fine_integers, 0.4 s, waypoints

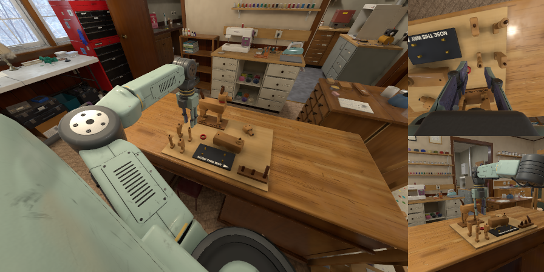R 625 398 158, 0 -1 -100, -3 100 -1, 36. Base. Head 34 45. Camera 224 45 581, 59 39 -71, 56 -83 0
62487,39809,15773,429,-31366,124,3573,0,0,0,5894,7832

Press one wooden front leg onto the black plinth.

63020,40981,13872,2835,-31296,-23,3576,-5,20,1,5891,7832
